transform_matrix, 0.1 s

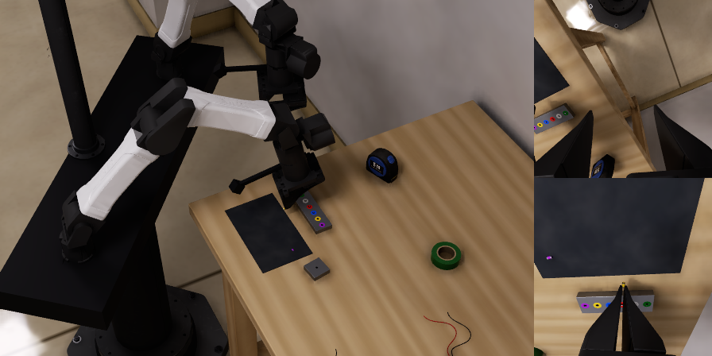R 448 -59 42, 18 12 -98, -52 86 1, 2. L 354 119 141, 4 1 -100, -32 95 -1, 75. Camera 765 -1341 1497, -19 67 -72, 97 24 -3
right matrix: -0.836 -0.518 0.181 0.448 -0.504 0.855 0.121 -0.059 -0.218 0.010 -0.976 0.042; gripper: 0.002
left matrix: -0.946 -0.321 0.039 0.354 -0.321 0.947 0.007 0.119 -0.039 -0.006 -0.999 0.141; gripper: 0.075

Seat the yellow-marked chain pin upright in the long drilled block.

right matrix: -0.811 -0.507 0.293 0.459 -0.472 0.862 0.185 -0.060 -0.347 0.012 -0.938 0.046; gripper: 0.000
left matrix: -0.946 -0.321 0.039 0.354 -0.321 0.947 0.007 0.118 -0.039 -0.006 -0.999 0.141
